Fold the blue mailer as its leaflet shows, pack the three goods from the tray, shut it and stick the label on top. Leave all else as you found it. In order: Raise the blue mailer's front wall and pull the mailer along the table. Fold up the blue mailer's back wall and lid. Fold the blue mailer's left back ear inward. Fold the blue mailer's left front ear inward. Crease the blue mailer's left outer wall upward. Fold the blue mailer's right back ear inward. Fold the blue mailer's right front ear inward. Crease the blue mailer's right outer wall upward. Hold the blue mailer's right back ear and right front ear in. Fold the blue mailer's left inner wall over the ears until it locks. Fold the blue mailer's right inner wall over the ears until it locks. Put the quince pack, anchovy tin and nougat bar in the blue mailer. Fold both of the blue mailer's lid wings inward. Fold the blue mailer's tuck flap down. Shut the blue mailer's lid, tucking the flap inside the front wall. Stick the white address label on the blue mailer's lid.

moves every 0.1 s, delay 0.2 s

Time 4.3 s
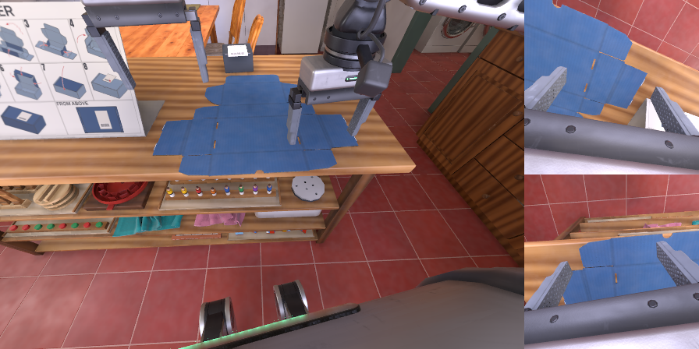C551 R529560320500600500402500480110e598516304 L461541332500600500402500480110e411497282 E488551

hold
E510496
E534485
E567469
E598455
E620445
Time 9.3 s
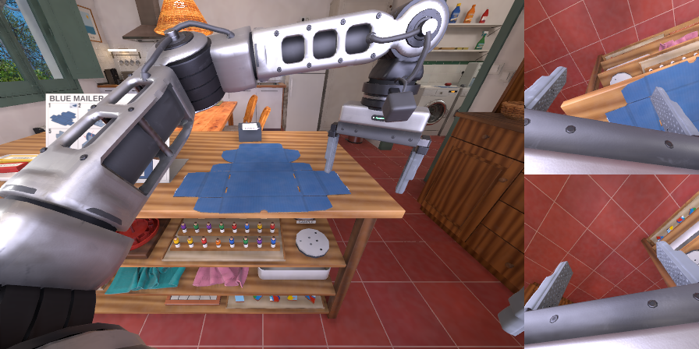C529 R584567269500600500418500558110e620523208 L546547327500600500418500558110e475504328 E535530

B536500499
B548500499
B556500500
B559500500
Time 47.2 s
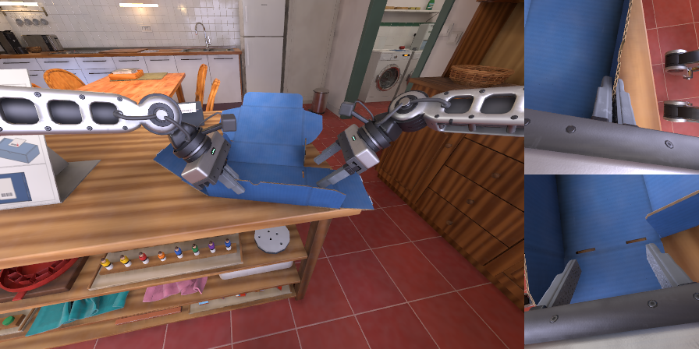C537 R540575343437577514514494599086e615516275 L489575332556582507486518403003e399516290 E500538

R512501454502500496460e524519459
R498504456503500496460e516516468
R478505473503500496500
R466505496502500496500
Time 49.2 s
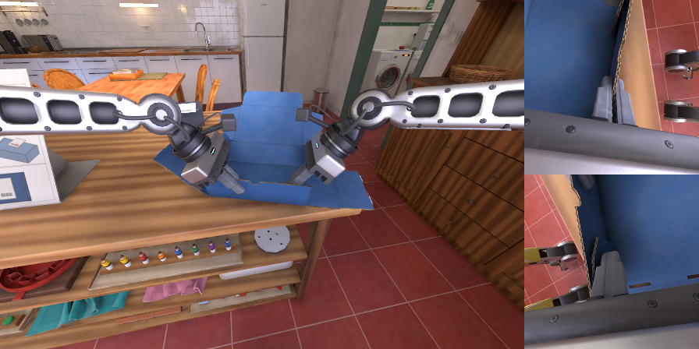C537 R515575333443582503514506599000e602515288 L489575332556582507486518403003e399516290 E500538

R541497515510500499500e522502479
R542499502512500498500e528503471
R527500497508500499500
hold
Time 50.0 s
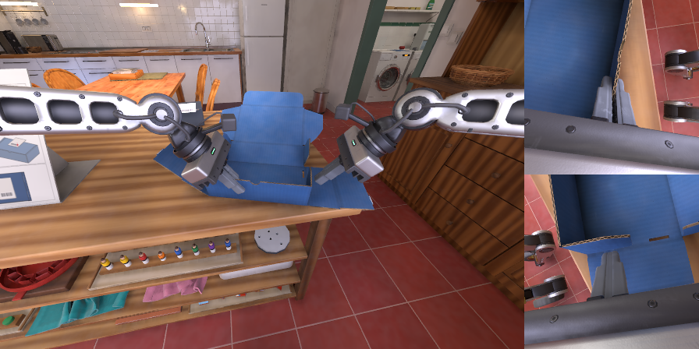C537 R533573338444581516514490599000e613517277 L489575332556582507486518403003e399516290 E500538

R503499500501500499500
R516494500507500498500
R529488499512499496500
R531488495515499495500 L502504500500498500500
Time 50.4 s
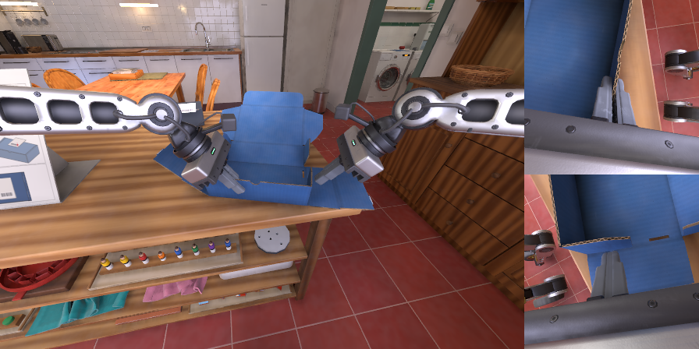C537 R535573337445582517514489598000e615517275 L489575332556582507486518403003e399516290 E500538

R527493491516499495500 L504503501501496500500
R522499488515499495500 L505502501501495500500
R516503487515499495500 L505501501500495500500
R507507486515499495500 L504500501500495500500
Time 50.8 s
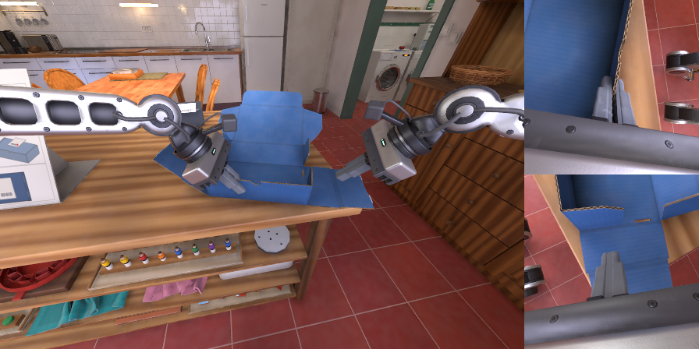C537 R547569335450579535511466593000e624521260 L490575332556582510489519402003e399515289 E500538

R500511486515499495500 L504499501501495500500
R494515490516499495500 L504498501501495500500
R489518494516499495500 L504497501501495500500
R484519502515499495500 L502491501501497500500
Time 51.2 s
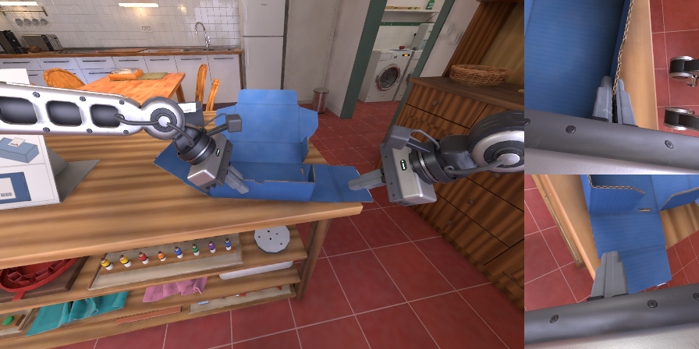C537 R549572329455573552506444583000e627527251 L492575333555582515496520402003e401512289 E500538

R481519508514499495500 L500483500501499500500
R487512506510499497500e495508517 L500480500501500500500
R496504504 L500480499502500500500
R501500510 L500480499
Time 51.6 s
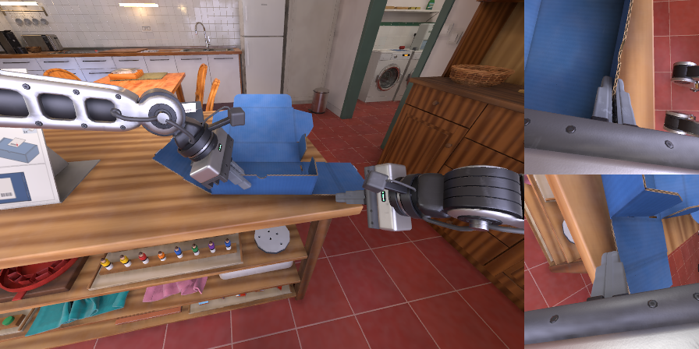C537 R542581329459563566500428569000e626529258 L492570333555582518499522402003e401509288 E500538

R500499518 L500482499501500500500
R500500522 L500489500
R500500521 L500497500
R500500513 L500510500e500501501
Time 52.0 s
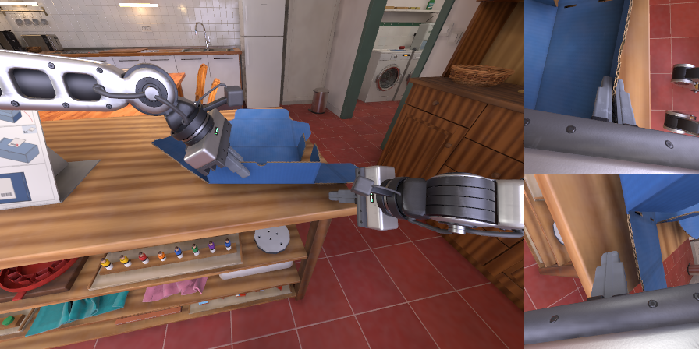C537 R542581335459562567500427568000e624528262 L492562332555581520500524403003e400507286 E500538

L500521501499500500500e502504504
L500526500498500500500
L500527500498501501500
R500498500 L499528500498501502500
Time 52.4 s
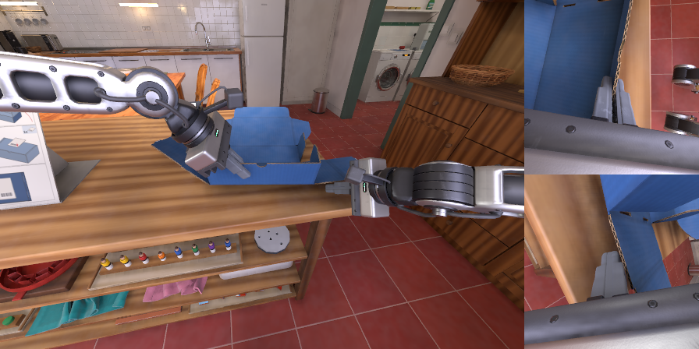C537 R542581339459562567500427568000e623528264 L492566333556581520501524403003e400509287 E500538

R499497500 L499527499497501503500
R497493501 L500518498
R493488502499500501500
R491487502497499501500
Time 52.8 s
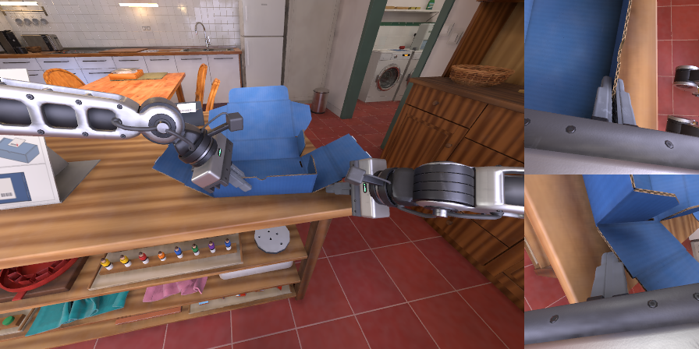C537 R542581339459562567500427568000e623528265 L493575334556580520502523403003e401512290 E500538

R490487502497499501500
R490487503497499501500
R489487503496498502500
R490489503495498502500
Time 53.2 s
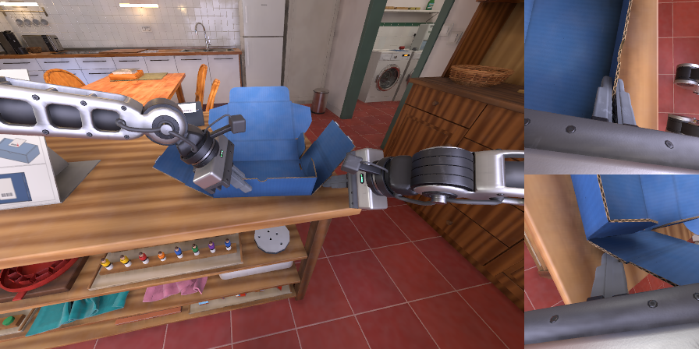C537 R538575340458564564500429571000e621524268 L493575334555581520501523403003e401511290 E500538

R491490503495499502500
R494495502497499501500
R499500500
R507505496496499501500
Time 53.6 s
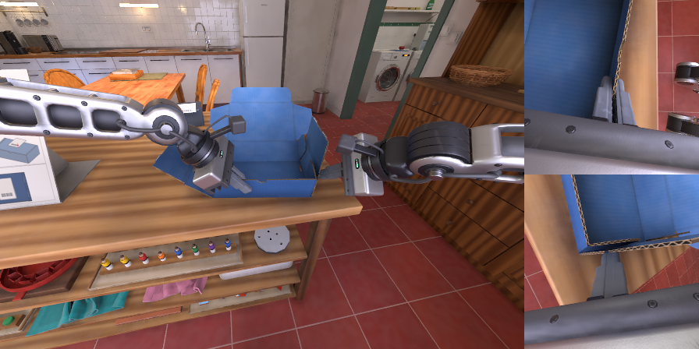C537 R534570341455567559500434575000e619520270 L493575333555581519500523403003e401512290 E500538

R512507489492499502500
R511500476488499501500 L499507499496501500500
R506492466485500499500 L499504500494501500500
R501482474485501496500 L499504498493501500500
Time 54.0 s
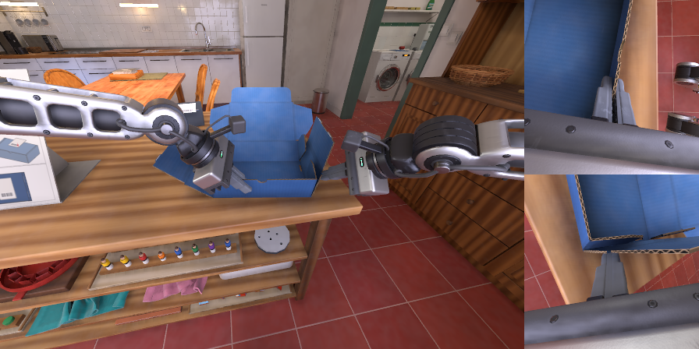C537 R538572337453571553501441580000e621521265 L493575333555581519500522402003e401512290 E500538

R499477490485502493500e489476510 L499504496493500500500
R495476507486502491500 L499503494492500500500
R492479519486502491500 L500503494492500500500
R490484529486502491500 L500503494492500500500
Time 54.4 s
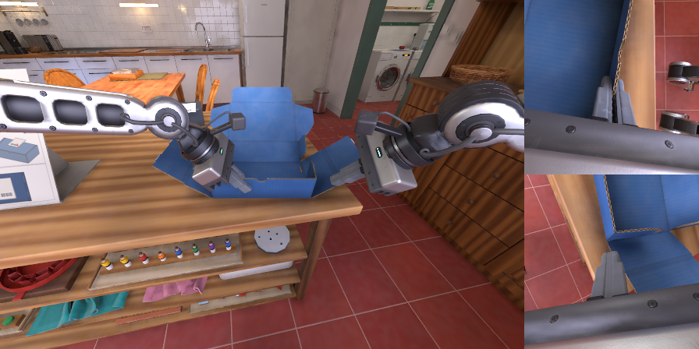C537 R538564329460584537499460591000e617513268 L492575333555583512500515401003e402513291 E500538

R490490536487502492540 L500503494492500500500
R490495541489502492540 L500503494492500500500
R492499543490502493540 L500503494493501500500
R494503544490502493540 L500503495495501500500
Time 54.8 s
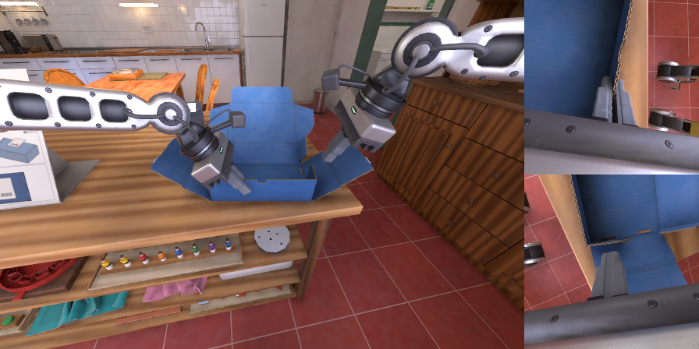C537 R534557342472594519497479598019e600505285 L492575331555583505500506400003e402515291 E500538

R496507544491502494535
R497509539493502495500
R500510533494502495500
R501509528495502496500
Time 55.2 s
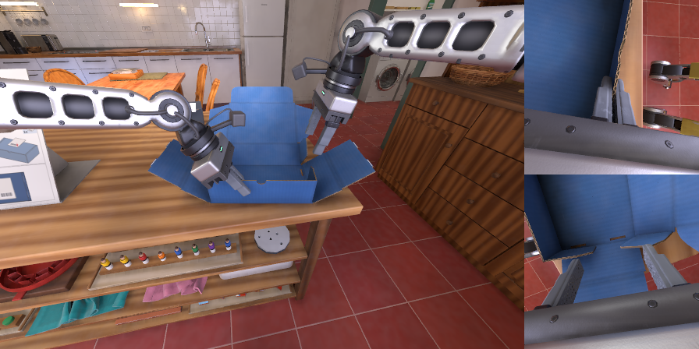C537 R532559360481598505498495600078e579509299 L492575330555583501500502400003e402515292 E500538

R501506517
R502502507500501499500
hold
hold
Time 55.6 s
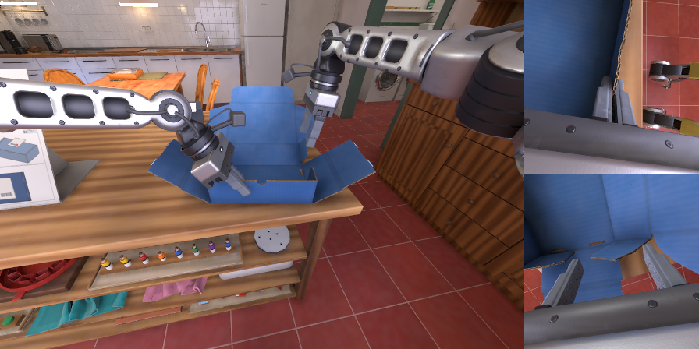C537 R531562369485599499500501600078e567514304 L492575330555584501500501400003e402515292 E500538

R499507500 L500503500
R497513497 L500504500
R498511488e516494495
R499503480 L500504500
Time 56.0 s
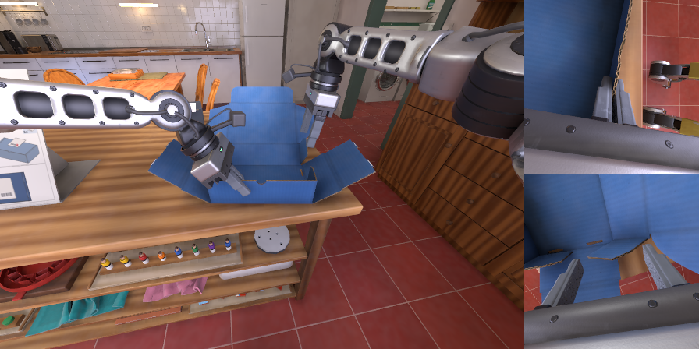C537 R531564369486599499500501600078e568514304 L492575330555584501499501400003e402515292 E500538

R500500477
R500502477
R500506477
R501510478
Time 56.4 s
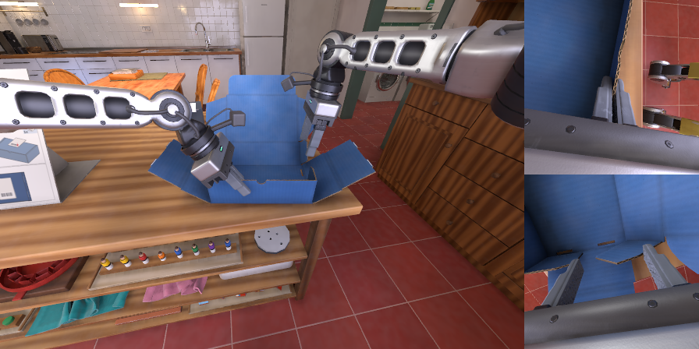C537 R530565361486599500500500600078e578509300 L492575330555583501499501400003e402515292 E500538

R501514479
R501516482
R501514489
L500504500498500500537
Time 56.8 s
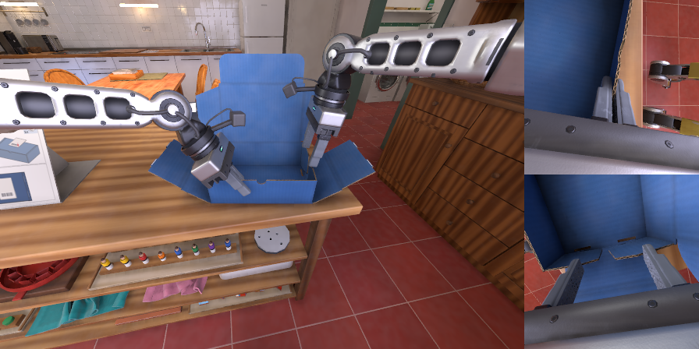C537 R530567352485599501500499600078e585508296 L492575331555583501499501400003e402516292 E500538

hold
L501502501499500500500
hold
L499497500500499500480
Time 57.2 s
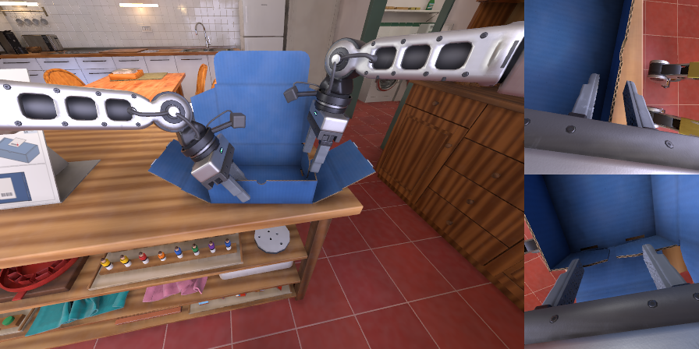C537 R531567350485599500500500600077e586508296 L492576330555584500500500400040e403516292 E500538

L488484499499498499500
L477471498498496498500e481489481
L475469497496491497500e478490477
L478476497494487495500e478496477
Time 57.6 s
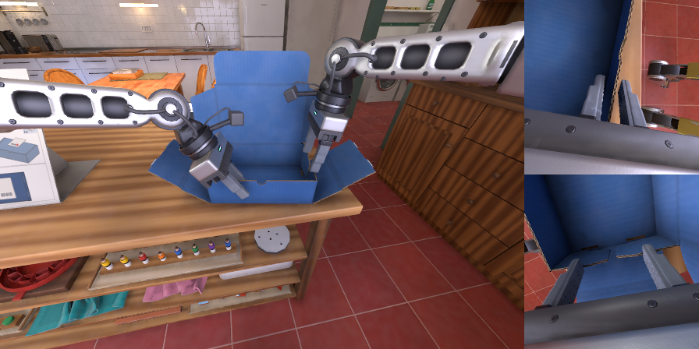C537 R531567350485599500500500600077e586508296 L489571330556583500502499400020e398514288 E500538

L478480499493484494500
L476481500493484494500
L475483500493484494500
L474485502494484494500
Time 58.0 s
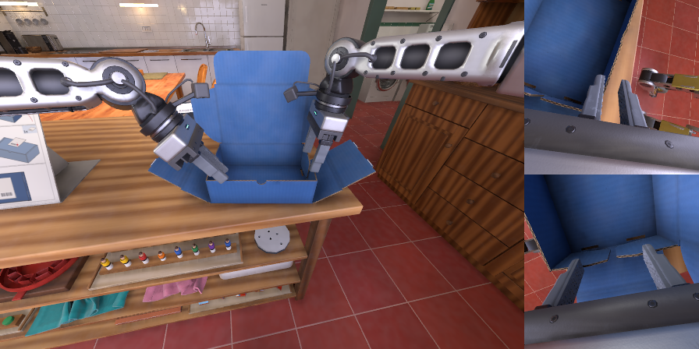C537 R531567350485599500500500600077e586508296 L478560329561579505522490403020e389513278 E500538

L473486504494484494500
L471488505493484494500
L470490507493484494500
L471493509493484494500
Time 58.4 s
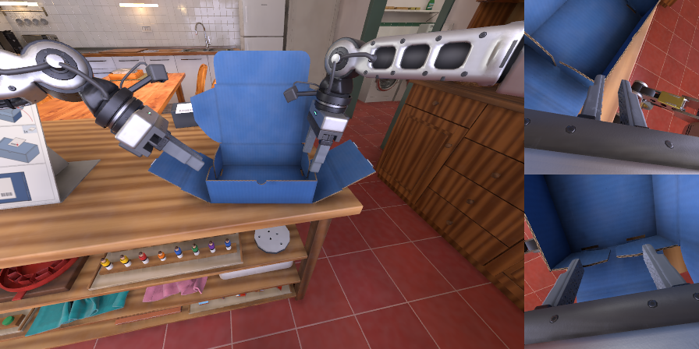C537 R531567350485599500500500600077e586508296 L467554330566574514543478412020e381516268 E500538

L471495511493484494500
L471497513493484494500
L472500514493484494500e494505488
L474503515494484494500e495504489
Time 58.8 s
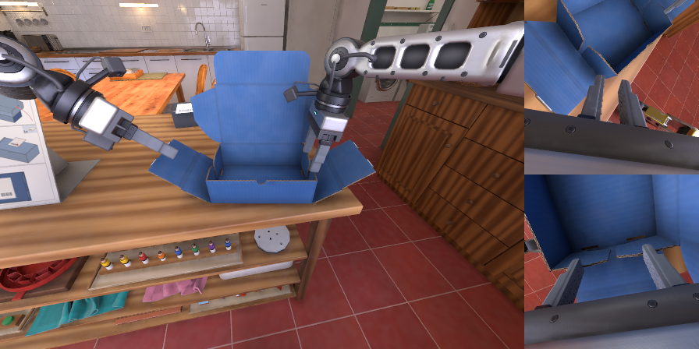C537 R531567350485599500500500600077e586508296 L454550333569569523560464428020e377520260 E500538

L476505517494483494500
L477507518493483494500
L480510518493484494500
L482512518494484494500
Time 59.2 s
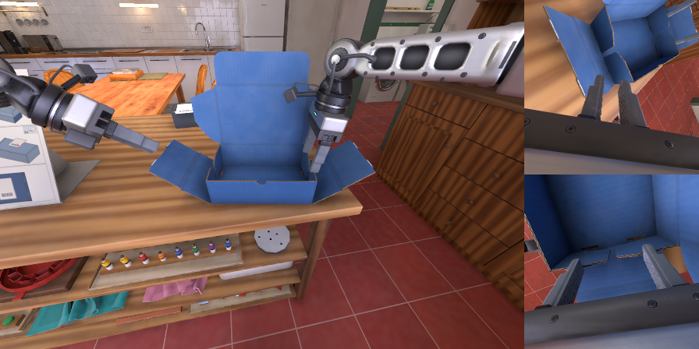C537 R531568350485599500500500600077e586508296 L442552340568565533571452449020e375522257 E500538

L484514519494484494500
L487515518493484494500
L491517517493484494500
L494518516494484494500
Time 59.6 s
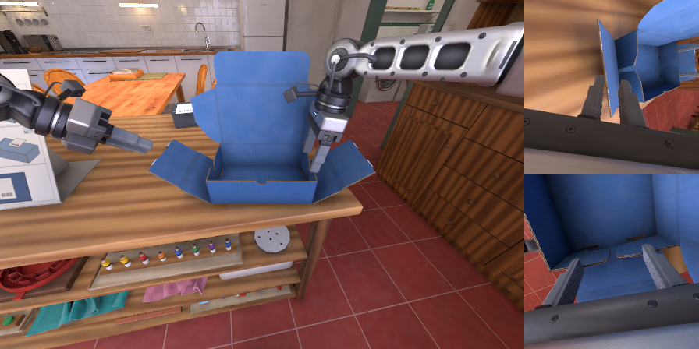C537 R531568350485599500500500600077e586508296 L435557348565563543576441472020e375524257 E500538

L496521515494485495500
L498523513495487496500
L500515508
L500506503499498499500
